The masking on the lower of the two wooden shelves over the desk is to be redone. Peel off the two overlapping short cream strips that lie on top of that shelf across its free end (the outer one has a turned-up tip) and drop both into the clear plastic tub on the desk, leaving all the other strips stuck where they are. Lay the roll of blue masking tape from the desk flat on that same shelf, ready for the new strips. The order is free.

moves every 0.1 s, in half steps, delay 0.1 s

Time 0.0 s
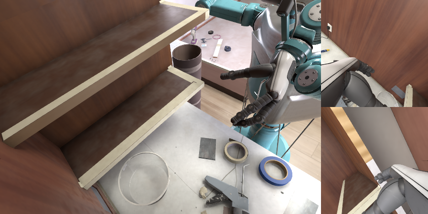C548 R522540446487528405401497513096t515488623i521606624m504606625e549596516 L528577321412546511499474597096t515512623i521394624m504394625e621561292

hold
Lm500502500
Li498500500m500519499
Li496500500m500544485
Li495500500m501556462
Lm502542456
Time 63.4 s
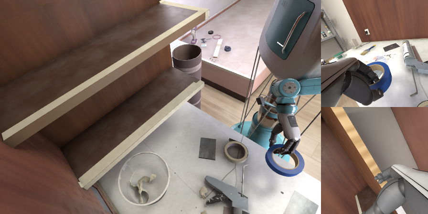C548 R522476446487529405401497512096t515488623i521606624m504606625e569529521 L582661329468592478472513595011t515465624i523439625m505440625e661608354

R498462499e504460500 L500460500e502458519
R498470499e507466504 L500468500e500458518
R497482501e506478505 L500482500e500470518
Le500486513
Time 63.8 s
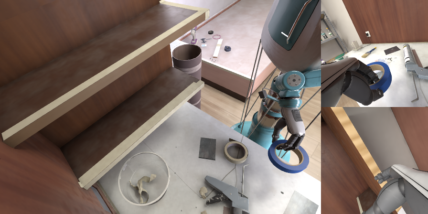C548 R522469446487528405401496512096t515488623i521606624m504606625e570521521 L582654328468592478472513595011t515465624i523439625m505440625e661599358

hold
hold
hold
Lt505471487
L497494505500502500500
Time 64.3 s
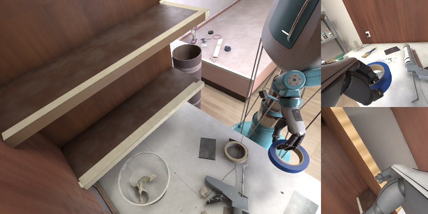C548 R522469446487529405401497513096t515488623i521606624m504606625e571520522 L582654328468592478472513595011t515465624i523439625m505440625e661597360

L487488516500508500500e497506480
L476478528500514500500e492510460
L464470540500522500500e484514449
L455462553500528500500e470518444
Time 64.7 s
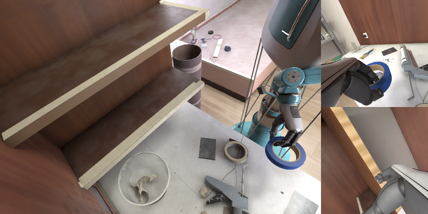C548 R522469446487528405401497513096t515488623i521606624m504606625e571520522 L580652331468592479476513596011t516465624i523439625m505440625e660598356

L445454564500534500500e454522440
L439450570500536500500e449522460
L438448572500538500500
L438446572500538500500
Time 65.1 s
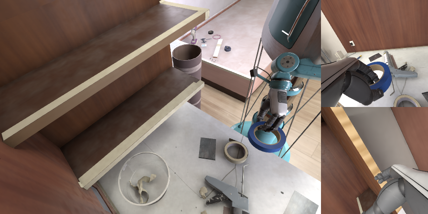C548 R522469446487529405401496513096t515488623i521606624m504606625e571520522 L568642345463592488500513599011t516465624i523439625m505440625e652602345

L437446573500538500500
L436448572500538500500
L436450572500538500500
L434452572502536501500
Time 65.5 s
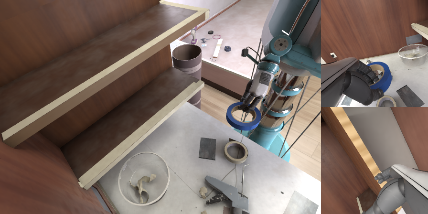C548 R522469446487528405401497513096t515488623i521606624m504606625e571520522 L555631361462592498528513595011t516465624i523439625m505440625e641606348

L429456572502532501500
L425464571500526500500
L419474570500520500500e407502533
L415482569502514501500e387494514
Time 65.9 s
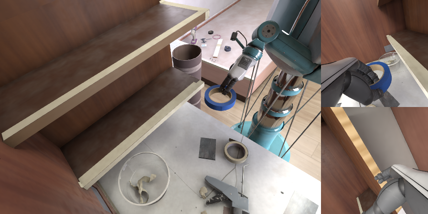C548 R522469446487529405401496513096t515488623i521606624m504606625e571520522 L540622377463593507549513586011t516465624i523439625m505440625e625608356

L412490565e377484504
L410494561502504501500e376474506
L408498561500502500500e382462511
L411500560e388452516
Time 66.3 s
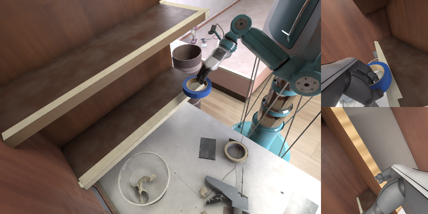C548 R522469446487529405401496513096t515488623i521606624m504606625e571520522 L521619392463592510555513583011t516465624i523439625m505440625e600605359

L411500560e396444523
L416500553t506471486e410440526
L429500546e426440525
L446504535e447450520
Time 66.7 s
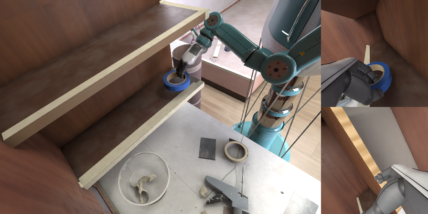C548 R521469446487529405401497513096t515488623i521606624m504606625e571520522 L502619404464593509555514582011t516465624i523439625m505440625e578594364

L466514523e467466512
L483522511e482480504
L494526503e492492498
L498522499e497498496
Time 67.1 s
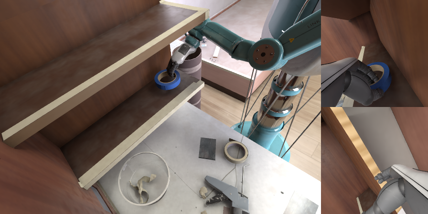C548 R522469446487528405401497513096t515488623i521606624m504606625e571520522 L494622410463593509555513583010t517465624i523439625m505440625e569585368

hold
L500502500
hold
hold
L502502501
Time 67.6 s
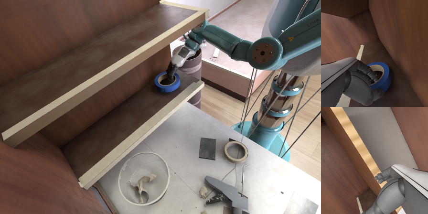C548 R522469446487528405401497513096t515488623i521606624m504606625e571520522 L494625410463592510555513583010t517465624i523439625m505440625e569585367

L502506501t504472488i497519492
L500510500
L500510500
L500510500
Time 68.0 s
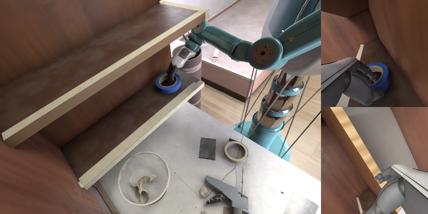C548 R522469446487528405401497513096t515488623i521606624m504606625e571520522 L494627410463593510555513583010t517465624i520439625m505441625e569585368

L500510500
L500510500
L500512500
L500500500
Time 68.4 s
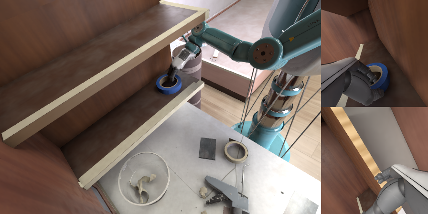C548 R522469446487528405401496513096t515488623i521606624m504606625e571520522 L494628410463592510555513583010t517465624i520439625m505442625e570586368

hold
hold
hold
Lt502471487
hold
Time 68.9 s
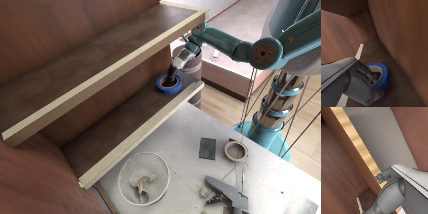C548 R522469446487528405401497513096t515488623i521606624m504606625e571520522 L494628410463592510555513583010t517465624i520439625m505442624e570586368

Lt501481493i500513496m500506498
Lt501495498i500503499m500501499
Lt500501500i500499500m500499500
Lt500501500i500499500m500499500
Lt500502500i500498500m500498500
Lt500502500i500498500m500498500
Lt500508500i500493500m500492500
Lt499512500i501489500m500489500
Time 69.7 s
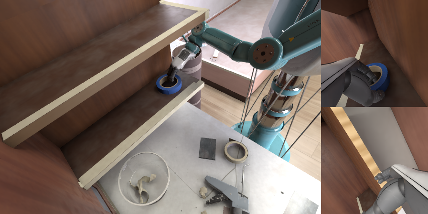C548 R522469446487528405401496513096t515488623i521606624m504606625e571520522 L494628410463592510555513583016t517469624i520436625m505439625e570586368

Lt499509500i501492500m500490500
Li501497500
Lt499503500
Lt498503500m499499500
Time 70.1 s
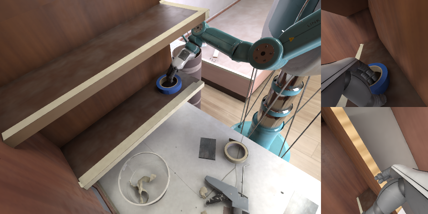C548 R522469446487528405401496513096t515488623i521606624m504606625e571520522 L494628410463592510555513583036t516478624i521426625m505428625e570586368

L500496500
L500482500
L500468500
L501460498t500499500
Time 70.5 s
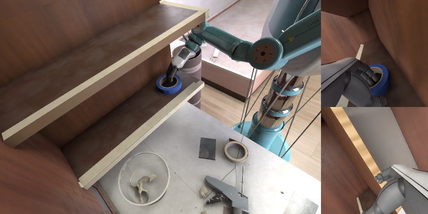C548 R522469446487528405401497513096t515488623i521606624m504606625e571520522 L494625410463592510555513583038t515481624i521427625m504427625e570586368

L505460496
L514462491
L529468483
L549480471
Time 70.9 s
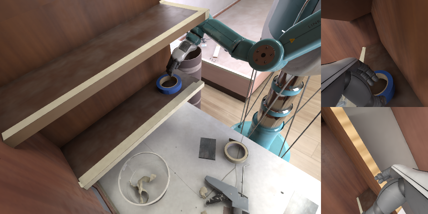C548 R522469446487528405401497513096t515488623i521606624m504606625e571520522 L496617409463592510555513583037t515480624i521427625m504427625e569585366

L568488461e542544459
L581492452e568558465
L588492447e584562472
L592492444e595558477
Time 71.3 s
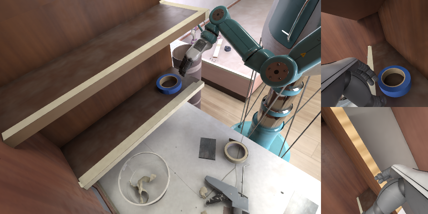C548 R522469446487528405401497512096t515488623i521606624m504606625e571520522 L511614400463592510555513582037t515480624i521427625m504427625e577594358

L592492444e601550483
L591492446e605542489
L586492447e605534493
L573494454e590522492
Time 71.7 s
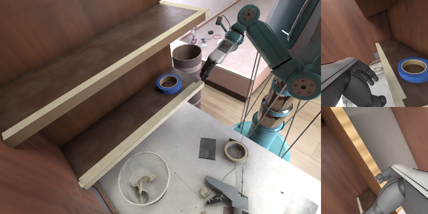C548 R522469446487528405401497512096t515488623i521606624m504606625e571520522 L528612390463592511555513582037t515480624i521427625m504427625e598605353

L559496465e575512494
L542498475e559508499
L529498483
L514498491500498500500
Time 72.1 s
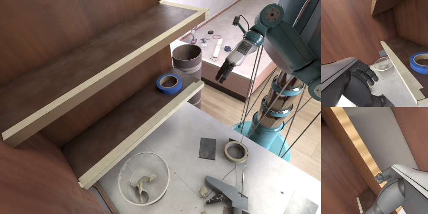C548 R522469446487528405401497513096t515488623i521606624m504606625e571520522 L541611381463592510555513582037t515480624i521427625m504427625e615608352

hold
hold
hold
hold
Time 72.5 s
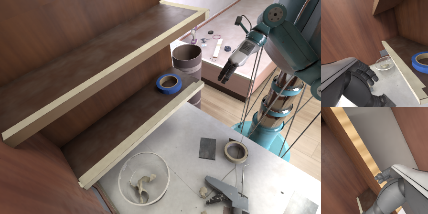C548 R522469446487528405401497513096t515488623i521606624m504606625e571520522 L542611380463592510555513583037t515480624i521427625m504427625e617609351

hold
hold
hold
hold
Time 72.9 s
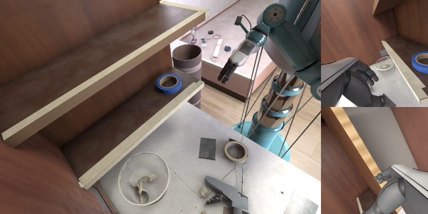C548 R522469446487528405401497513096t515488623i521606624m504606625e571520522 L542611380463592510555513583037t515480624i521427625m504427625e617609351

done
